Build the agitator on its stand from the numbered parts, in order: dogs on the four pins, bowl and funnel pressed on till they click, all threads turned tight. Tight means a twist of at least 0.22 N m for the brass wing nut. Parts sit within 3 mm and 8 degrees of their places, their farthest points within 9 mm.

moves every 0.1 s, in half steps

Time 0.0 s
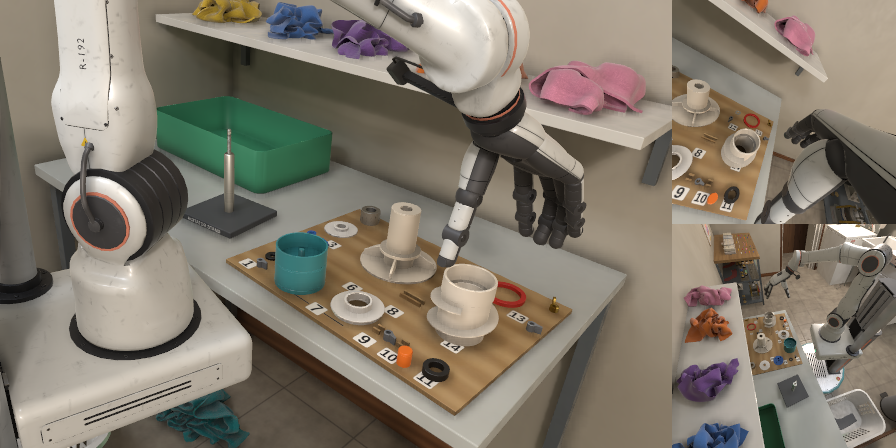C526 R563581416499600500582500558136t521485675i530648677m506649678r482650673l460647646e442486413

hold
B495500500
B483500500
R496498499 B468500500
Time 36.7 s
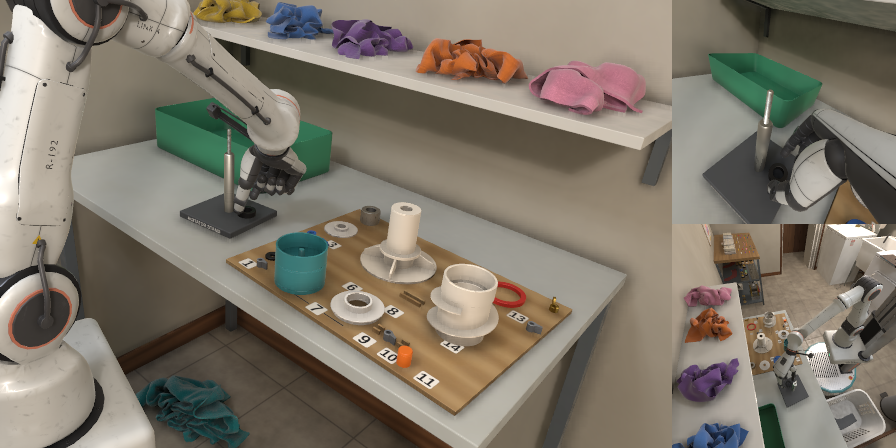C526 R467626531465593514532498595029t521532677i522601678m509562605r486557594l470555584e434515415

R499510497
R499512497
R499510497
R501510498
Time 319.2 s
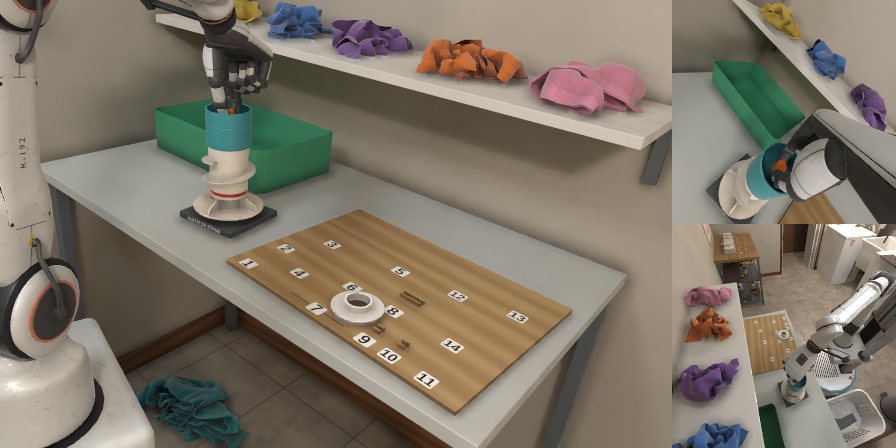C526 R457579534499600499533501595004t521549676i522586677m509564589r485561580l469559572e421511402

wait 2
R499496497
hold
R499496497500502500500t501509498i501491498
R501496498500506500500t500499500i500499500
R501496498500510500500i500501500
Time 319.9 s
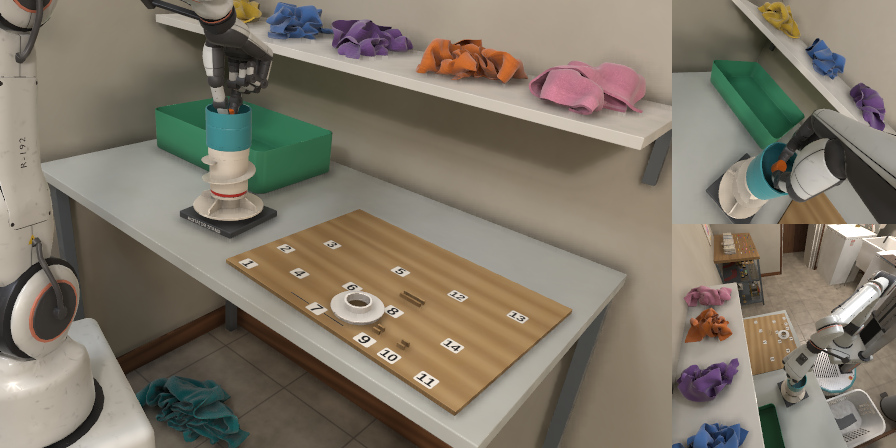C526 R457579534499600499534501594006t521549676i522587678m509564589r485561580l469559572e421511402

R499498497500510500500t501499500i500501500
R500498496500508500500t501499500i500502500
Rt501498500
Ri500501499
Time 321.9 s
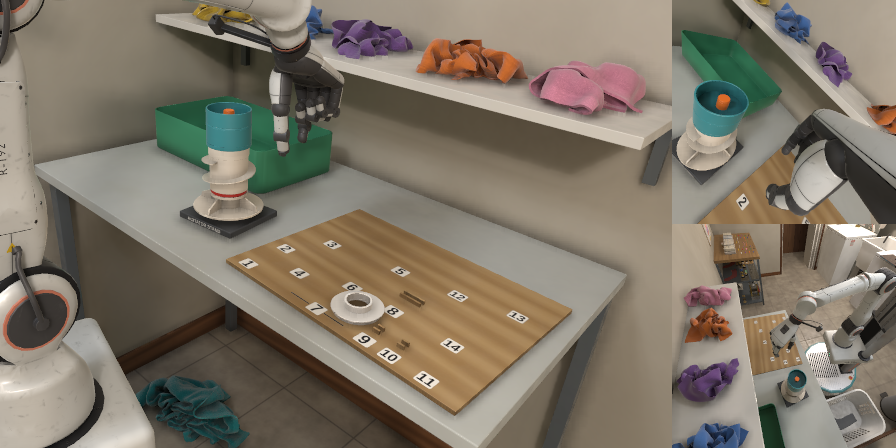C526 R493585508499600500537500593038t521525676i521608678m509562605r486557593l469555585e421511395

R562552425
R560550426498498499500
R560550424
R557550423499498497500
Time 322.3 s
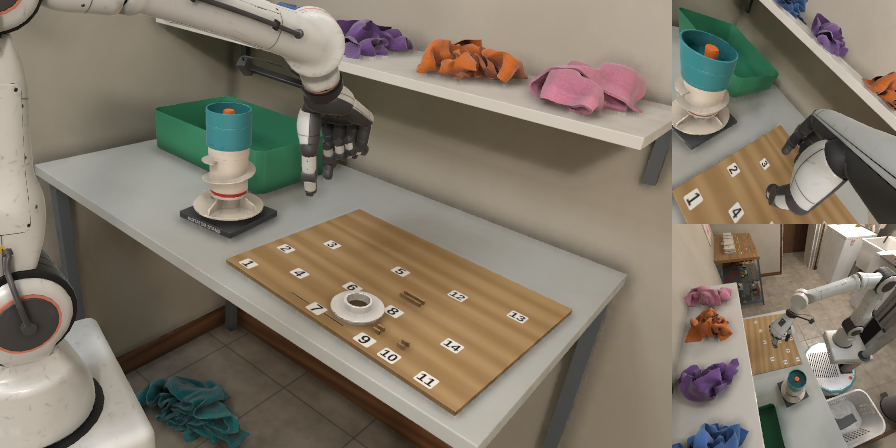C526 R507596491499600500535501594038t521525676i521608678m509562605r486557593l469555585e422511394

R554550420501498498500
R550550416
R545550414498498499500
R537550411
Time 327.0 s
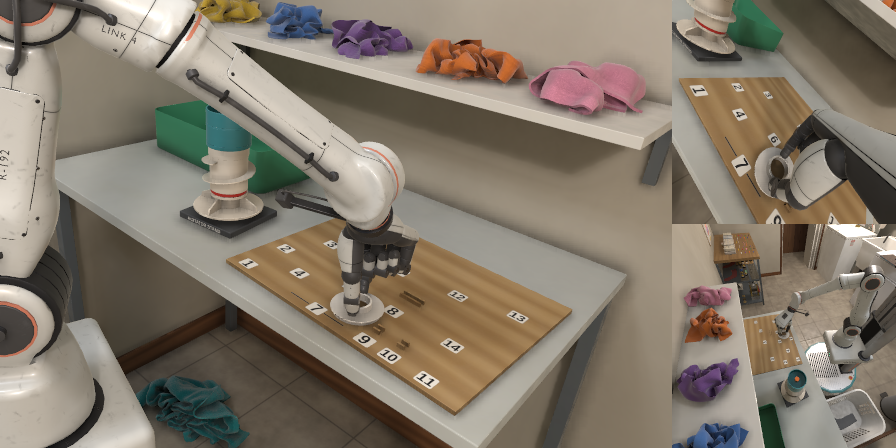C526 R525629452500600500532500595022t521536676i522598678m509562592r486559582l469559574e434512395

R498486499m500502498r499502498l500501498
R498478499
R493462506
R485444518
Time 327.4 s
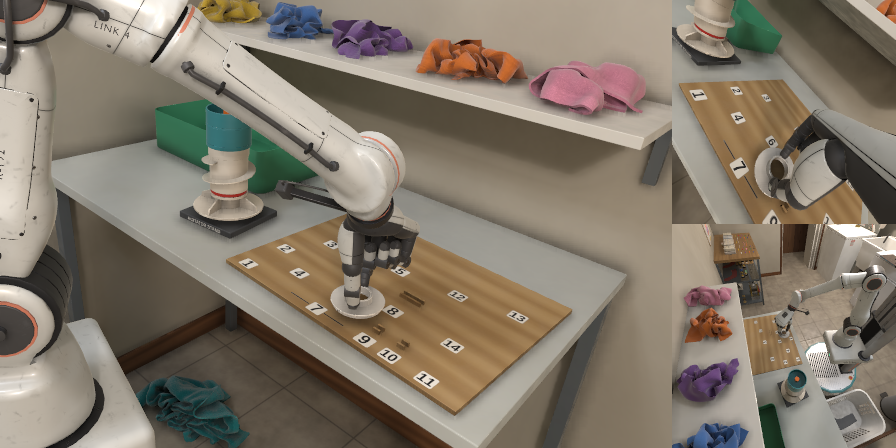C526 R524624453500600500532500595023t521536676i522597678m509564590r485560580l469560572e431512395

R471430532
R459426547
R451428556
R447432561
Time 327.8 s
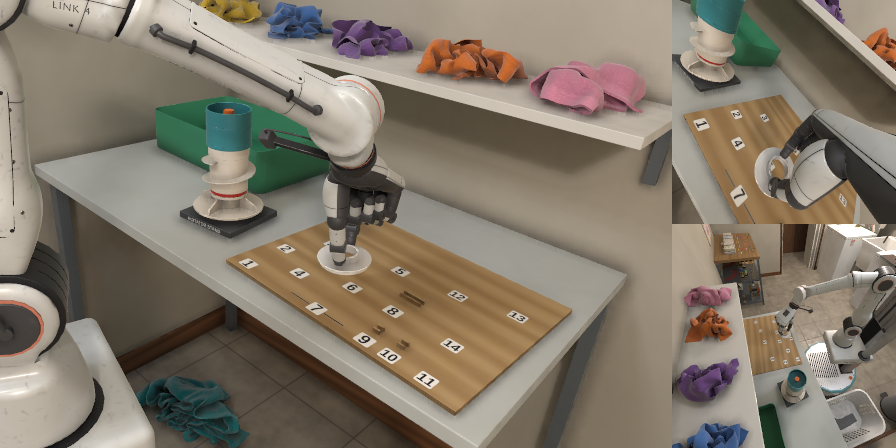C526 R516609462500600500532500595023t521536676i522597678m509564590r485560580l469560572e420511392

R443436566
R442440568
R442442568
R442444570
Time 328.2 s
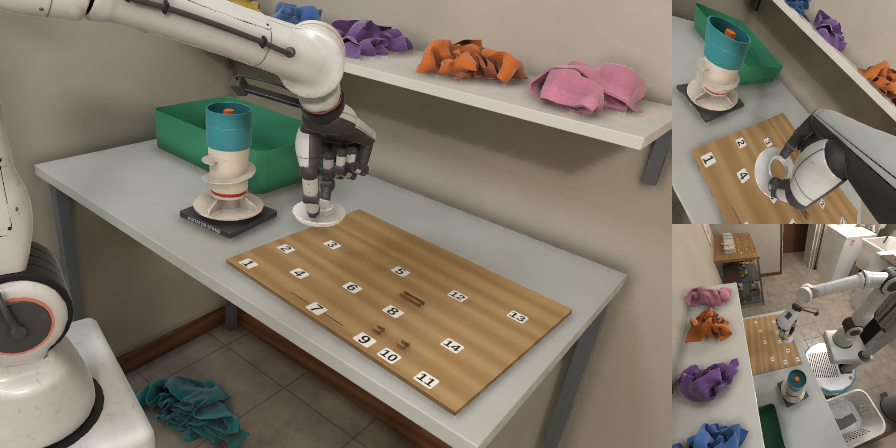C526 R504596477500600499532501595023t521536676i522597678m509564590r485560580l469560572e414511388

R442444570
R440446569
R440444569
R442444568
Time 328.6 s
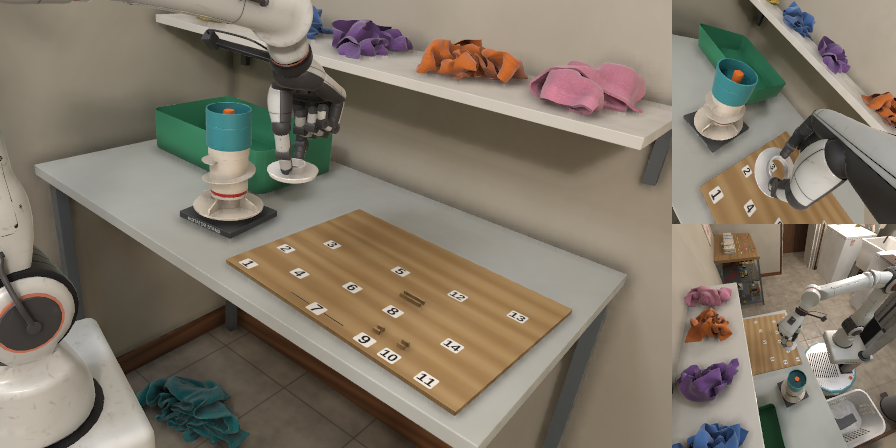C526 R491584493500600499532501595023t521536676i522597678m509564590r485560580l469560572e413511386

R442446568
R442448568
R442446570
R441446572
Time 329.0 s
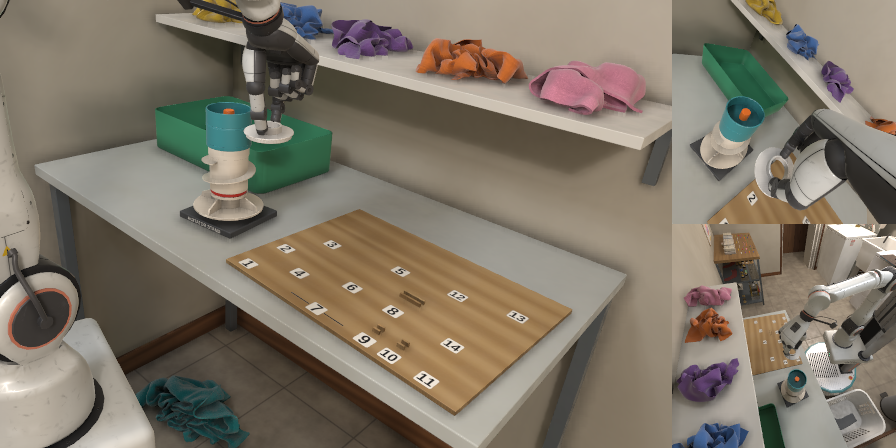C526 R480574507500600499532501595023t521536676i522597678m509564590r485560580l469560572e416511389

R440450569
R439452571
R439462571
R440474569
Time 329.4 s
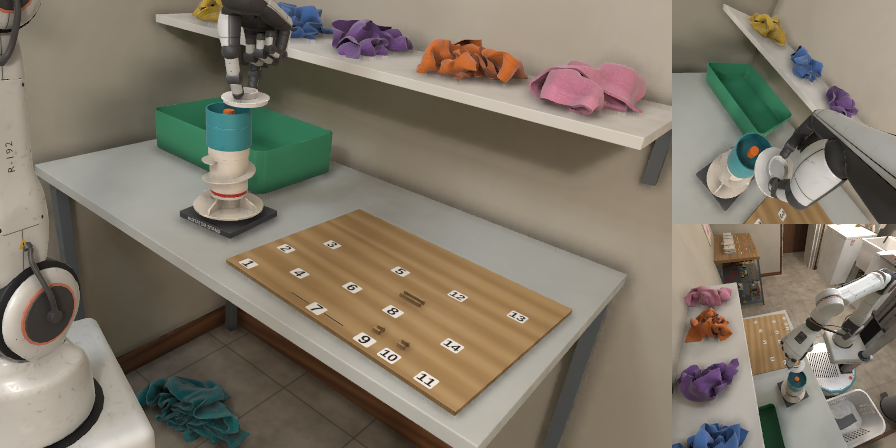C526 R465562525500600499532501595023t521536676i522597678m509564590r485560580l469560572e420511397

R451494556
R469514537
R485524518
R495518502
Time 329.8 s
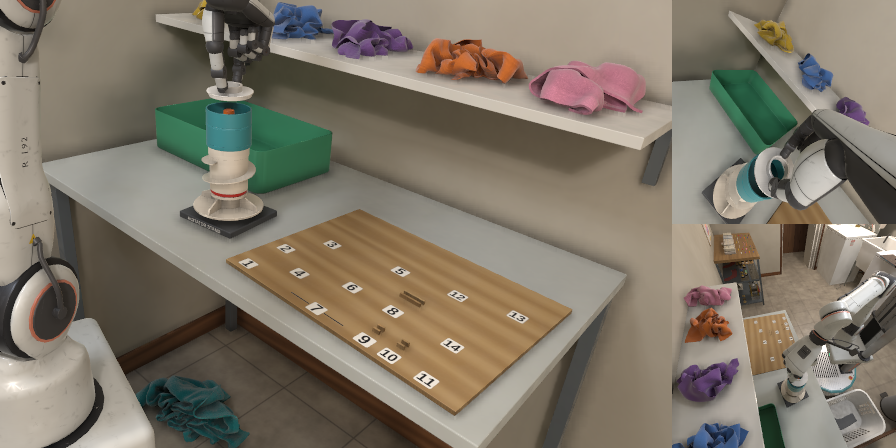C526 R457564535500600499532501595023t521536676i522597678m509564590r485560580l469560572e422511404

R499510497
hold
hold
hold
hold
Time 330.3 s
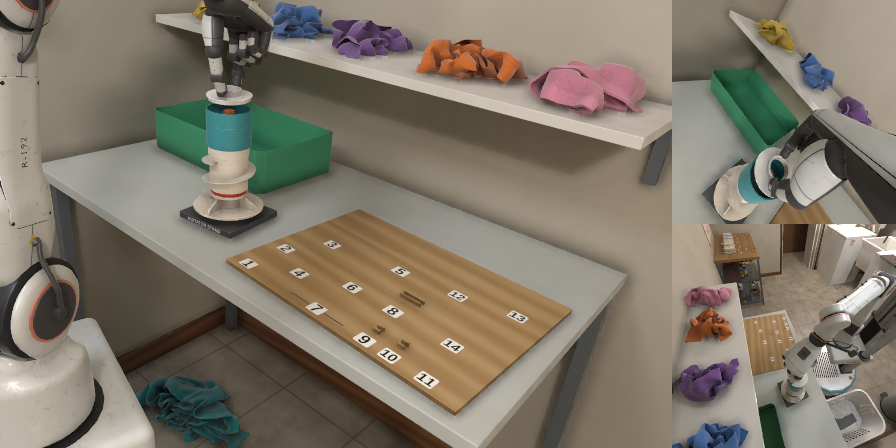C526 R457566535500600500532500595023t521536676i522597678m509564590r485560580l469560572e421511403

hold
R501498496
R502498494
hold
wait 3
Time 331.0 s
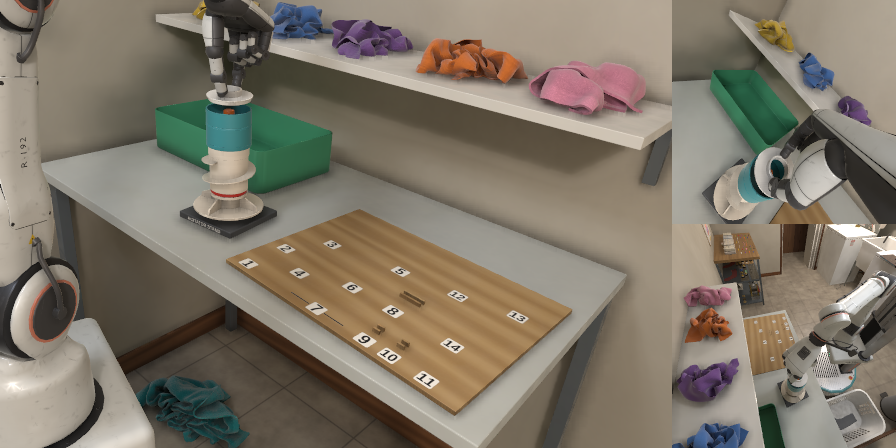C526 R457566534500600500532500595023t521536676i522597678m509564590r485560580l469560572e421511403

hold
hold
R498510499
R498520499497500501500
R498522499
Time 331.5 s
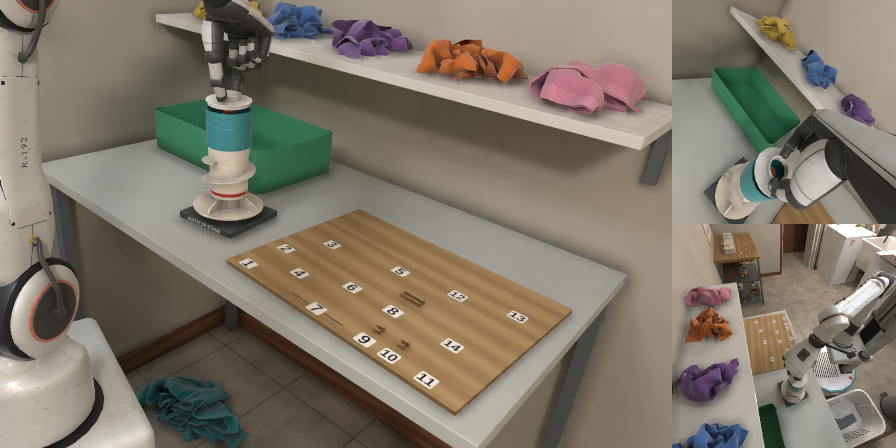C526 R457569535500600498532502595023t521536676i522597678m509564590r485560580l469560572e421511403

R501516498
R500512496
R501508496
R501504498
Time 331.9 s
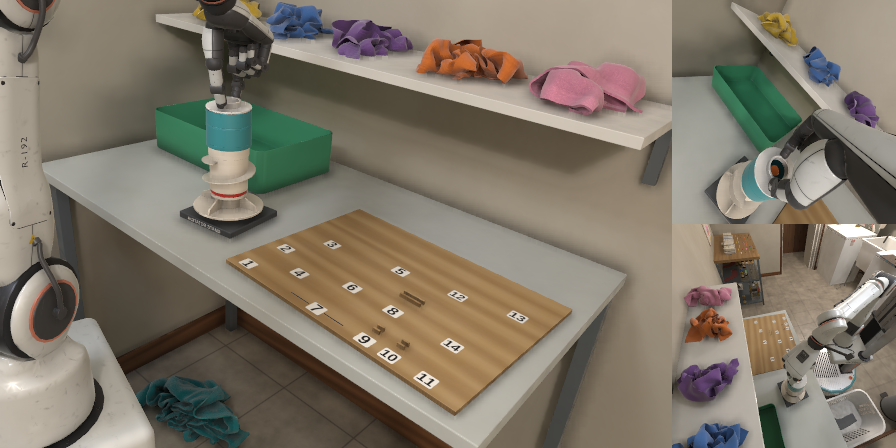C526 R457572535499600498532502595023t521536677i522597678m509564590r485560580l469560572e421511403

hold
hold
R501508498t502517496m500500499r500501499
R501516498
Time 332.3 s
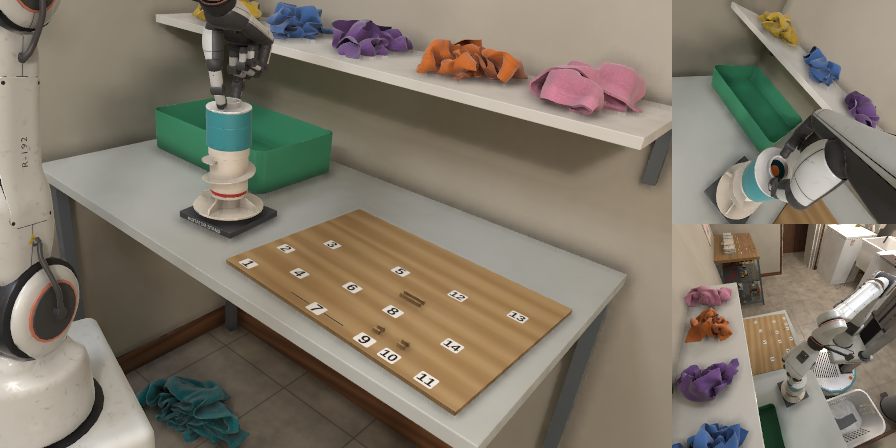C526 R457572535500600499532501595024t521536676i522597678m509564589r486561579l469560572e421511403

R500526496
R500536496
R501544496497500501500
R501550498
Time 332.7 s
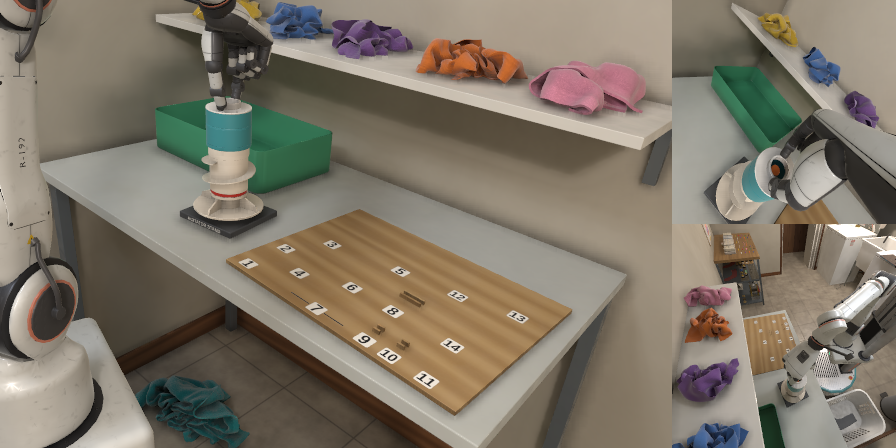C526 R457572535500600500532500595024t521536676i522597677m509564589r486561579l469560572e421511403

R501552498
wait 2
R501548498
R501536498
R501522498
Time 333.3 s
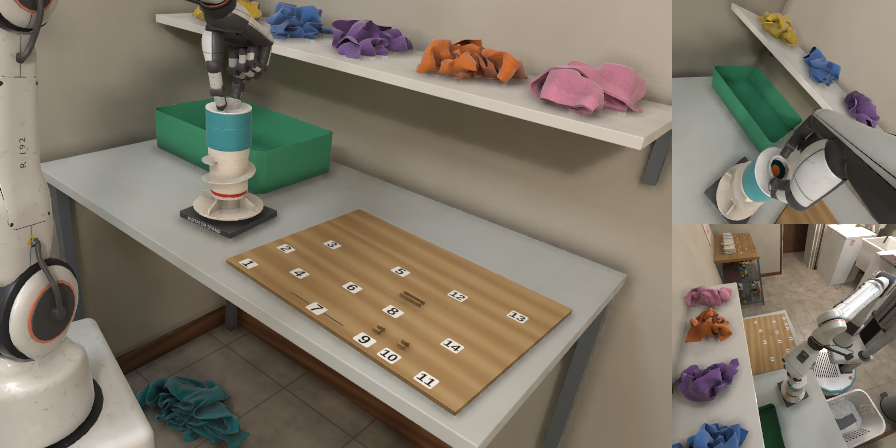C526 R457572535499600499532501595024t521536676i522597677m509564589r486561579l469560572e421511403

R501510498
R501498498
hold
R501498498
hold
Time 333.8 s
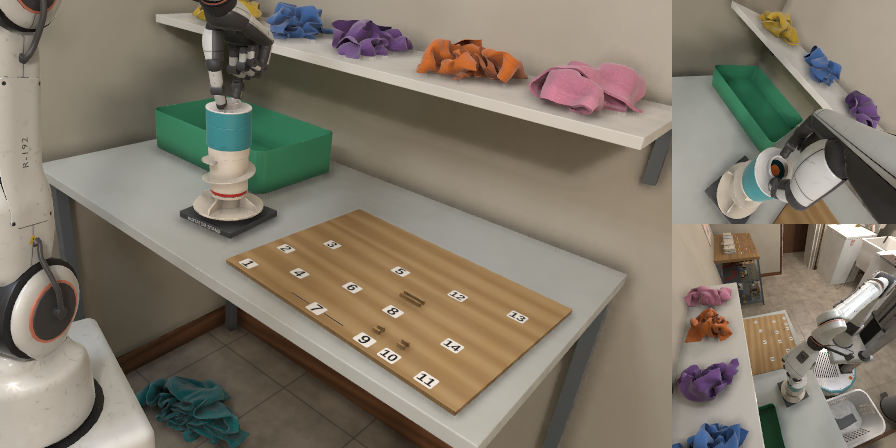C526 R457572535499600498532502595023t521536676i522597677m509564589r486561579l469560572e422512404

hold
R500500496500502500500t501512498i501488498
R500500496500504500500t500504499i500496499
R501498498500506500500t500499500i500501500
R501500498500506500500t500499500
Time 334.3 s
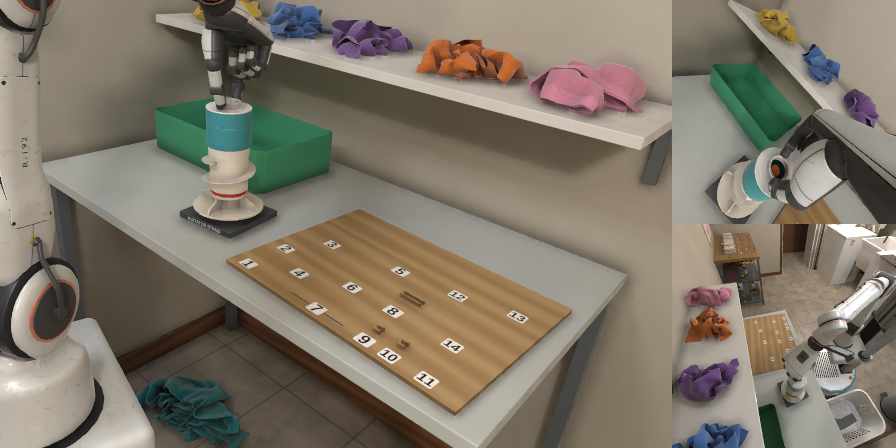C526 R457572535499600498534502594025t521535676i521599677m509564589r486561579l469560572e421511404

R501500498500506500500t501499500i501502500
R501498496500506500500t501498500i500502500
R501498496500504500500t501494500i500505500m500499503r500499502l500499502
R501498496500504500500i499506500m500499508
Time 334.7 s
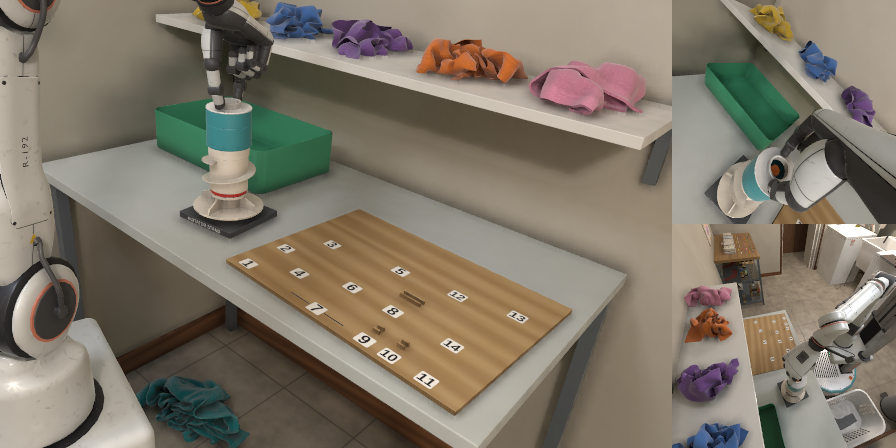C526 R457572535499600498538503592030t521532676i522602678m509563589r486560580l469559573e421511404

R501490498i500503500m500497510r500497508l501497507
R499478497m500499510r500498506l502496506
R499462497m500500508l501498507
R501446498r500500503l501499506
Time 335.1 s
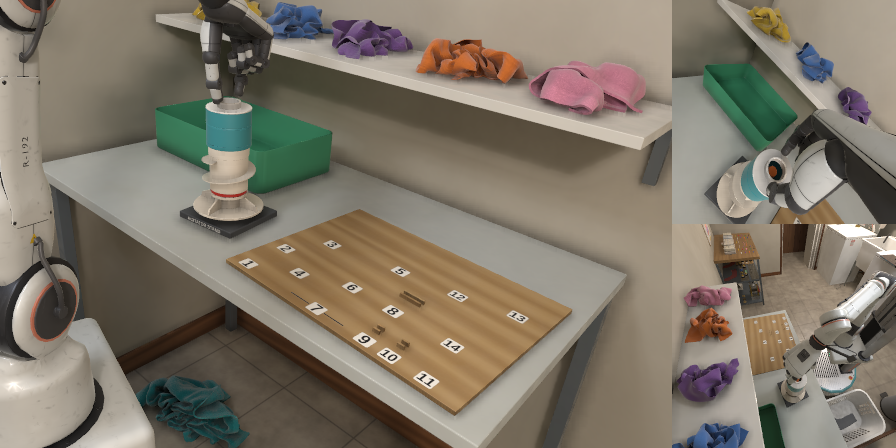C526 R457568535499600498539502592034t522528676i522605678m509561602r486558587l470555580e421511404

R501434498m500500503r500500503l500501504
R501432498r500500503l501500502
R499444497r500500503
R500460496r500500503
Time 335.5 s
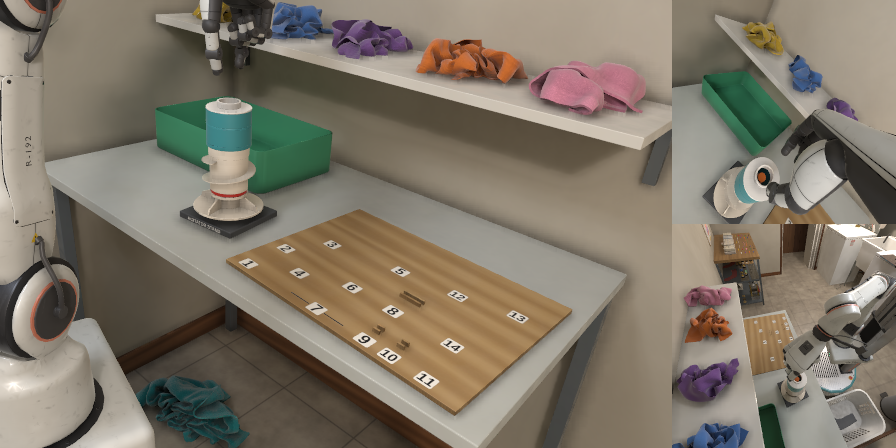C526 R457554535499600498539502592034t522528676i522605678m509561605r486558591l470555584e422512406

R501476496r500500503
R501486498
R501492498
hold
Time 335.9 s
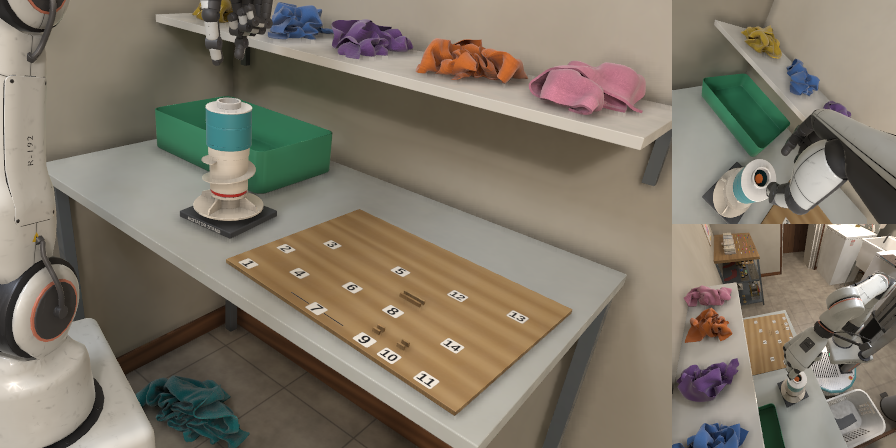C526 R457550535499600498539503592034t522528676i522605678m509561605r486558594l470555584e422512407

hold
hold
hold
hold
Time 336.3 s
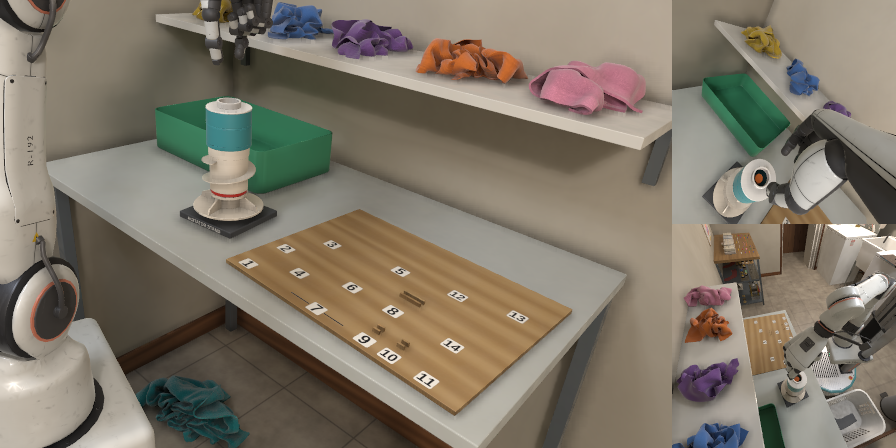C526 R457550535499600498539503592034t522528676i522605678m509561605r486558594l470555584e422512407

hold
hold
hold
hold
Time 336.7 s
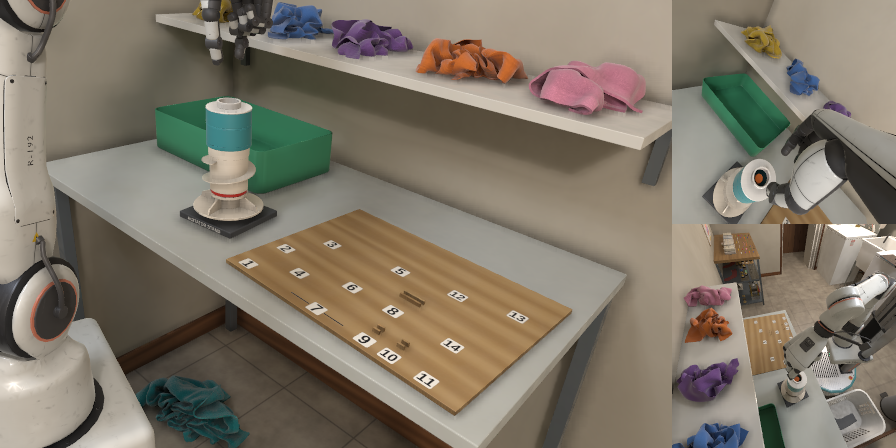C526 R457551535499600498539503592034t522528676i522605678m509561605r486558594l470555584e422512407

done
